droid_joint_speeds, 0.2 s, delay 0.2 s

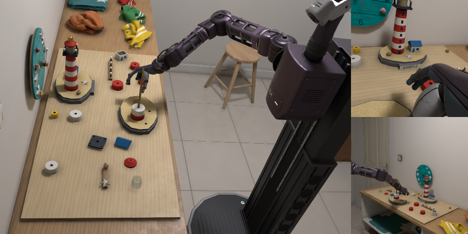R joints 79 62 -107 95 31 -39 121, 578 -297 112, 31 38 -87, 76 -65 -1, 64, tips 12 2 105, 20 78 105, 5 78 105, -8 33 55, -18 32 50. Torso joints 713. Base. Camera 710 952 1032, -20 -74 -64, -98 11 17

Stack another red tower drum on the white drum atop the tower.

[-0.23, -0.21, 0.11, -0.84, 0.22, 0.16, 0.05, 0.19, 0.000, 0.000, 0.000, 0.000, 0.000, 0.000, 0.000, 0.000, 0.000, 0.000, 0.000, 0.000, 0.000, 0.000, 0.000, 0.000, 0.000, 0.000, 0.00]
